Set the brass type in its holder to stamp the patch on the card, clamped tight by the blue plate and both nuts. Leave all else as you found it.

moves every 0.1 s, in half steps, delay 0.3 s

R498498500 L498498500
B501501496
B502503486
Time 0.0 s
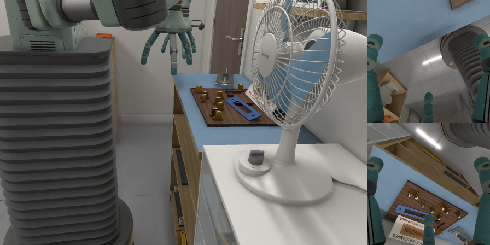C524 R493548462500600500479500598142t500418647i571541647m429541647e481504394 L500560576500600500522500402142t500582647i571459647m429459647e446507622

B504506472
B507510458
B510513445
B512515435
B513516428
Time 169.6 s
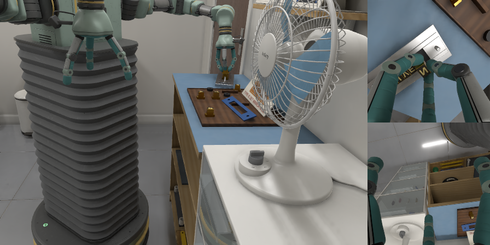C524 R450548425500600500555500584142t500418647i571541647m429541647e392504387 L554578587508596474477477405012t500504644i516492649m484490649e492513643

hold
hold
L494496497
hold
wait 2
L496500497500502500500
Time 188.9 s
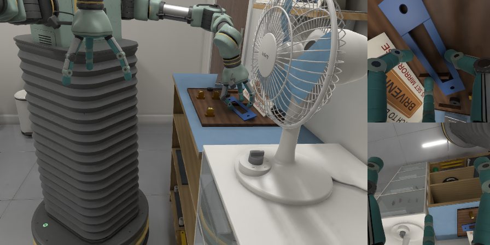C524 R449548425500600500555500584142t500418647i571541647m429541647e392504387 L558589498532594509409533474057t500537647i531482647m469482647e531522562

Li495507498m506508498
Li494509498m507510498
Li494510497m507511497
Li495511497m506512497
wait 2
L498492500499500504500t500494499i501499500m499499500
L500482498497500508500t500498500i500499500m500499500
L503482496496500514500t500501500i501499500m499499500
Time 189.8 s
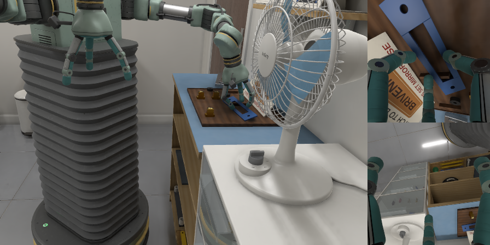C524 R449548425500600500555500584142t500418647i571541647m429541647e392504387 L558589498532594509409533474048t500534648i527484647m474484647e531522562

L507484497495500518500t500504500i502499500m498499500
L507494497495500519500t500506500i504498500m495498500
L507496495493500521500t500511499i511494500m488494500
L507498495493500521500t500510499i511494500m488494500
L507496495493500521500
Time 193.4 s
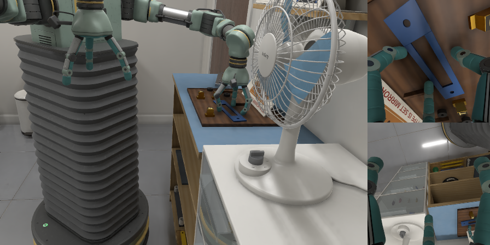C524 R449548425500600500555500584142t500418647i571541647m429541647e392504387 L550592492500600500404500473077t500547647i540477647m460477647e530527560

hold
hold
Lt500490500i491505500m509505500
L498496502t500485500i488507500m513507500
Lt500486500
Lt500483498i493504500
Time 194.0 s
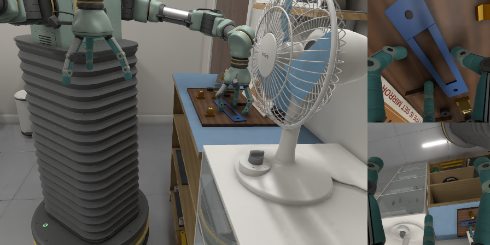C524 R449548425500600500555500584142t500418647i571541647m429541647e392504387 L551592494500600500404500473077t500547647i540477647m460477647e530527561

Lt500483497i492506499m505503499
Lt500485497i491508499m505505499
Lt500487497i491511498m506508498
Lt500490496i491515496m506512497
Lt500492496i493518495m506515496
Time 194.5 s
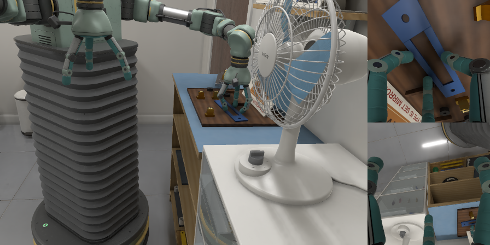C524 R449548425500600500555500584142t500418647i571541647m429541647e392504387 L551592494500600500404500473050t500530647i529480647m472480647e530526561

Lt500494495i496518495m505517495
hold
hold
hold
L496478501
L498458502
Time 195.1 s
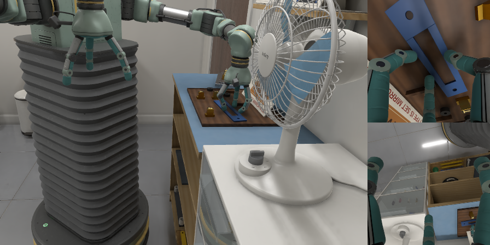C524 R450548425500600500555500584142t500418647i571541647m429541647e392504387 L551592494500600500404500473049t500536646i527487647m472486646e530527561

L500444502
L500446502
L498464502
hold
L498492502
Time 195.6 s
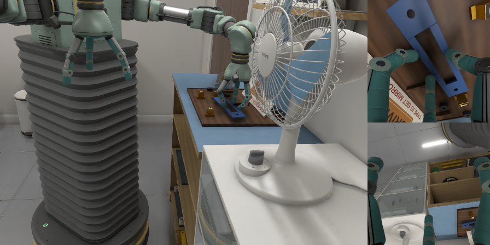C524 R450548425500600500555500584142t500418647i571541647m429541647e392504387 L551587494500600500404500473049t500538646i527488646m472488646e531524562

hold
hold
L498482526500498500500
L498470556500490500500
L495464600500462500500
L490470632498432500500
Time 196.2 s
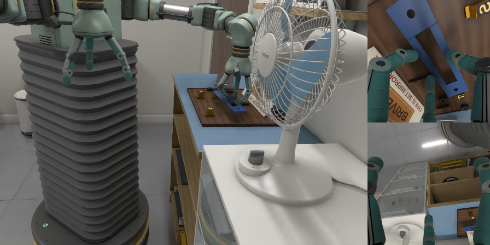C524 R449548425500600500555500584142t500418647i571541647m429541647e392504387 L551583494500600500404500473049t500538646i527488646m472488646e531521562

L485482652498402500500e480520645
L484492659498384500500e470526645
L482496661500376502500
L482500661500372502500
L480498659500372502500
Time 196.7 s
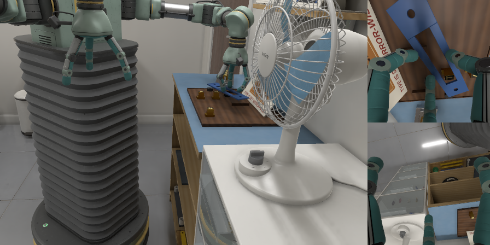C524 R449548425500600500555500584142t500418647i571541647m429541647e392504387 L550578514501600500417500444049t500538646i527488646m472488646e530520582

L480498659500370500500
L480496659500372500500
L482498659498372500500
L482496659498372502500
L482498659498372502500
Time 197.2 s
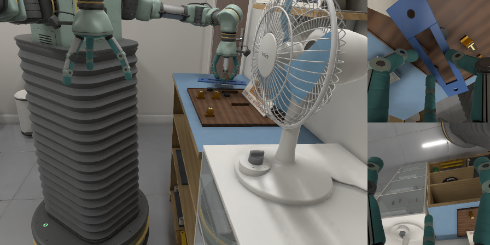C524 R450548425500600500555500584142t500418647i571541647m429541647e392504387 L547578545501600499488499401049t500538646i527488646m472488646e518523614

L485498655500374502500
L494498649500382500500
L519502620500406500500
L544506587498434500500
L551508548500464500500
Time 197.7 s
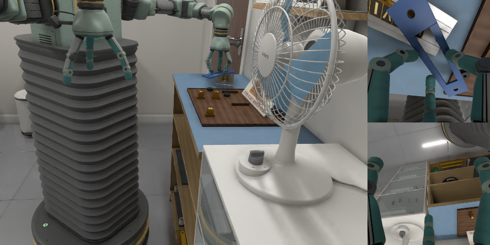C524 R450548425500600500555500584142t500418647i571541647m429541647e392504387 L544579580501600499574498433049t500538646i527489646m472488646e498516638

L545506523
L525500506
L510496501
hold
hold
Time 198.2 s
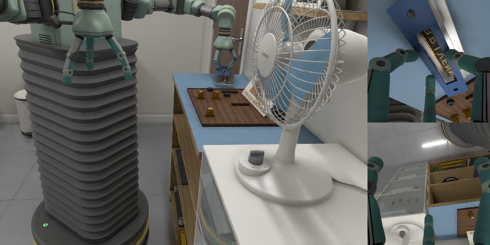C524 R450548425500600500555500584142t500418647i571541647m429541647e392504387 L550581601501600499599499483049t500538646i527489646m472488646e493513642

hold
L498496498498500498500
hold
hold
L494498499500500502500
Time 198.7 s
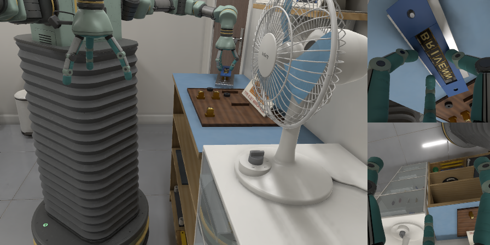C524 R449548425500600500555500584142t500418647i571541647m429541647e392504387 L553581602501600499599499484049t500538646i527489646m472488646e494514642

L492500497
L494502497
hold
L496500499
L496500499
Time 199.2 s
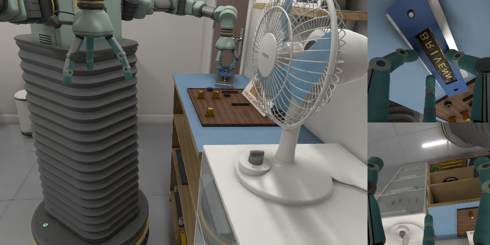C524 R450548425500600500555500584142t500418647i571541647m429541647e392504387 L553581601501600499599499484049t500538646i527489646m472488646e494514642

L496500499
L498500500
L498500500
L498500500
L498500500
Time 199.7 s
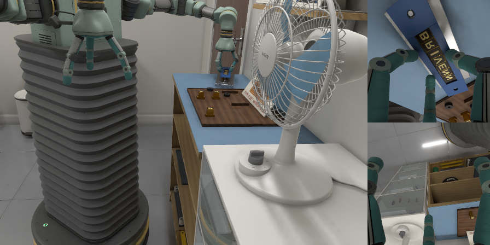C524 R450548425500600500555500584142t500418647i571541647m429541647e392504387 L553583601501600499599499484049t500538646i527489646m473488646e494514641

L496500499
L496502499
L496504499
L498506500
L498506500
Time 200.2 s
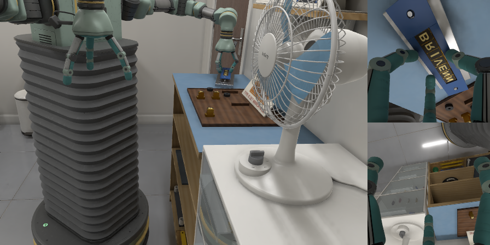C524 R450548425500600500555500584142t500418647i571541647m429541647e392504387 L553584601501600499599499484049t500538646i527489646m473488646e494514641

L498508500
L498508500
L496506499
L496504499
L496502499
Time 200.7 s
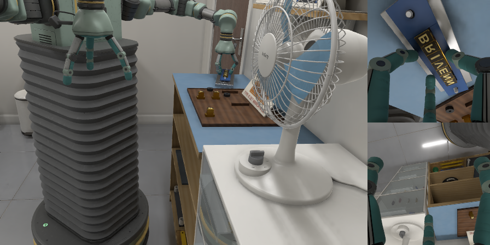C524 R450548425500600500555500584142t500418647i571541647m429541647e392504387 L553586601501600499599499484049t500538646i527489646m473488646e495515641

L498502500
hold
hold
hold
hold
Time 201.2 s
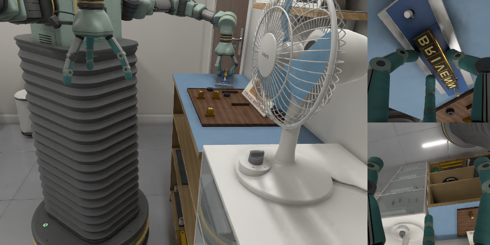C524 R450548425500600500555500584142t500418647i571541647m429541647e392504387 L553588601501600499599499484049t500539646i527489646m473488645e495515641

Lt500509500i511493500m489494500
Lt500514499m490494499
Lt500519499i511493500m490494499
L496500499t500515499i507496500m491494500
Lt500499501i501498500m497496501
Lt500491501i499498500m500497501
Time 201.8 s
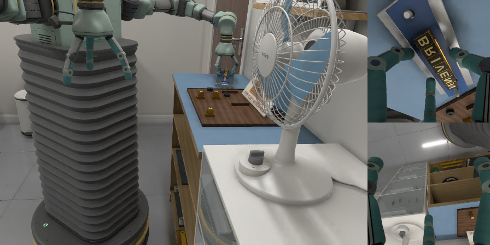C524 R450548425500600500555500584142t500418647i571541647m429541647e392504387 L553588601501600499599499484067t500548646i535484646m466484645e495515641

Lt500489501i498498500m503499501
Lm503500501
Li499499500m502500501
Lt500496500
Lt500495500
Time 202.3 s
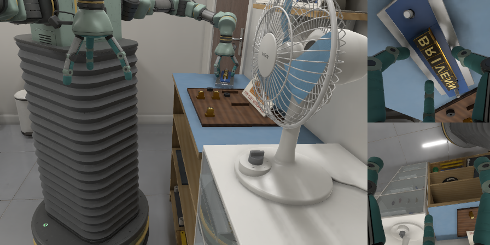C524 R450548425500600500555500584142t500418647i571541647m429541647e392504387 L553588601501600499599499484072t500547647i537480646m463480646e495515641

Lt500494500
hold
L496494499t500501500i497502500m503502500
L496476499t500501500i490506500m510506500
L495458495500498500500i490506500m510506500
L486448470500488500500i490505500m510505500
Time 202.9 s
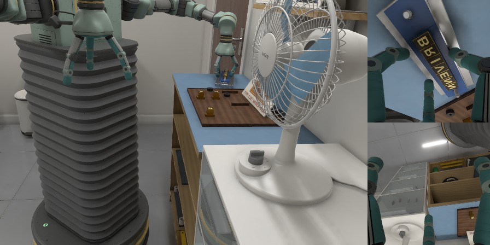C524 R450548425500600500555500584142t500418647i571541647m429541647e392504387 L553588601501600499599499484069t500543647i537479646m464480646e495515641

L475454438500474500500t500494499i497501499m503502499
L462472401500460502500t500483497i487507495m513507495
L455492380502452500500t500493500i497502500m502501500
L449506369502446502500t500490501
L447510367500444500500t500496499i496503499m505503499
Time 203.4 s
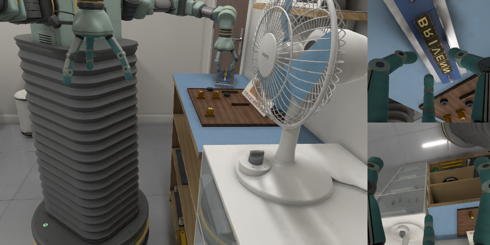C524 R450548425500600500555500584142t500418647i571541647m429541647e392504387 L550581595501600499600499493050t500541646i525485646m476486646e495514641

L448510371500446502500t500483494i480512490m520512490e562536434
L452510378500448500500t500497500i502499501m498499501
L459508393500456500500t500494499i496502499m504502499
L465506410500462500500t500505504i513492506m487492506
L473504435500472500500t500503502i508495503
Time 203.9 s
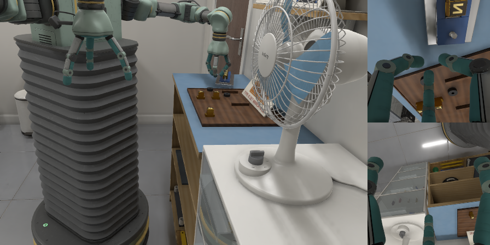C524 R450548425500600500555500584142t500418647i571541647m429541647e392504387 L540582567500600500595500531015t500522643i511494641m490494641e505522631

L480500457500480500500
L487500478
L495498491
hold
hold
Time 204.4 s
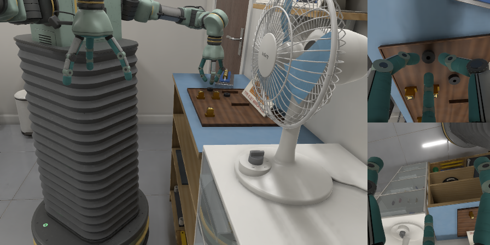C524 R450548425500600500555500584142t500418647i571541647m429541647e392504387 L534584551501600500585499553036t500526646i522487646m478487647e514527619

hold
L500518500
L500536500
L500546500
L500540502
L498524502498500500500
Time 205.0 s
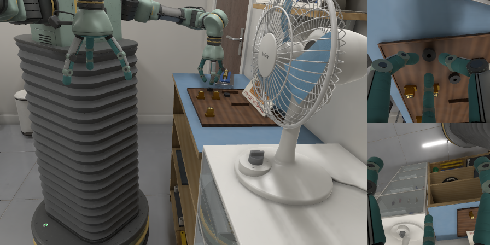C524 R450548425500600500555500584142t500418647i571541647m429541647e392504387 L534584551501600500584499554037t500526646i523487646m477487647e515528618

hold
hold
hold
hold
hold
